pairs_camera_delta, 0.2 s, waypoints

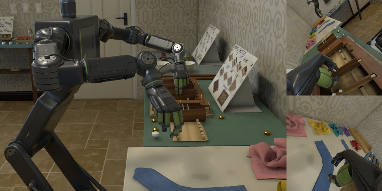R 81 108 1097, 2 95 30, 57 23 -79, 32, tips 15 24 124, 24 70 125, 6 70 125, -10 40 67, -21 39 59. L 181 -23 1839, 3 96 28, -1 -28 96, 15, tips 15 -32 124, 24 -61 125, 6 -62 125, -10 -42 58, -22 -41 53. Base. Camera 588, -2 -95 -30

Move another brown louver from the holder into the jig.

R: position x=+0 y=+0 z=+0 grip=+1 thumb thumb_x=+0 thumb_y=+0 thumb_z=+0 index index_x=+0 index_y=+0 index_z=+0 middle middle_x=+0 middle_y=+0 middle_z=+0 ring ring_x=+0 ring_y=+0 ring_z=+0 little little_x=-1 little_y=+0 little_z=+0 | L: position x=+0 y=-6 z=-1 grip=+1 thumb thumb_x=+0 thumb_y=+0 thumb_z=+0 index index_x=+0 index_y=+0 index_z=+0 middle middle_x=+0 middle_y=+0 middle_z=+0 ring ring_x=+0 ring_y=+1 ring_z=+5 little little_x=+1 little_y=+1 little_z=+4 | base forward=+0 left=+0 turn_left=+0.0
